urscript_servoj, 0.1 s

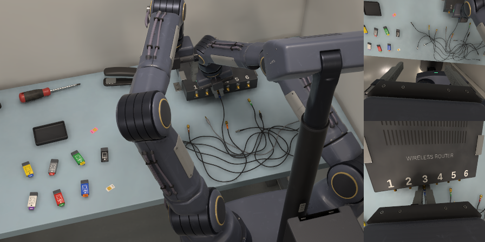R joints -31 69 -15 59 -21 62 34, 603 -16 35, 11 -22 -97, 0 -97 22, 7. L joints -23 8 -1 87 -18 93 22, 393 184 347, 0 0 -100, 0 -100 0, 110. Torso joints 534. Camera -687 410 1446, 64 -15 -75, -24 -97 -1
servoj([-0.5332, 1.2076, -0.2559, 1.0228, -0.3716, 1.0899, 0.5918]) # right
rq_move(238) # right
servoj([-0.4045, 0.1317, -0.0232, 1.5212, -0.3222, 1.6210, 0.3873]) # left
rq_move(0) # left
set_torso([0.534])

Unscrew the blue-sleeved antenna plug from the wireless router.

servoj([-0.6005, 1.3004, -0.3194, 0.9242, -0.4269, 1.2213, 0.6310]) # right
rq_move(254) # right
servoj([-0.4045, 0.1303, -0.0232, 1.5230, -0.3217, 1.6201, 0.3873]) # left
